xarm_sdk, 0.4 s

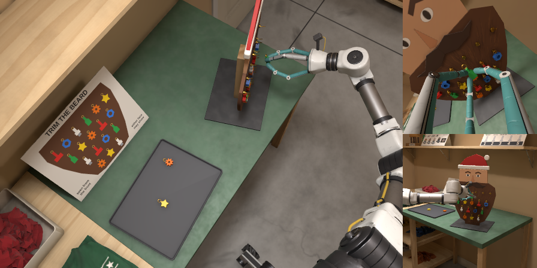R 629 -558 253, 79 49 -37, -14 -45 -88, 14, tips 0 -10 198, 16 8 200, -10 6 198. Base. Camera 195 87 1415, 31 -23 -93, -66 -75 -3
arm.set_servo_cartesian([629.3, -557.8, 252.6, -113.0, -16.5, -51.6])
arm.set_gripper_position(67)
arm.move_thumb(0.0, -10.4, 197.9)
arm.move_index(15.8, 7.9, 199.7)
arm.move_middle(-9.9, 6.1, 197.6)
base.move(0.0, 0.0, 0.0)

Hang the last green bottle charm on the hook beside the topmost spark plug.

arm.set_servo_cartesian([637.1, -563.3, 256.1, -112.3, -18.5, -52.7])
arm.set_gripper_position(0)
arm.move_thumb(1.0, -6.4, 196.8)
arm.move_index(1.2, -1.6, 193.7)
arm.move_middle(-4.7, 8.3, 196.5)
base.move(0.1, 0.0, 0.0)
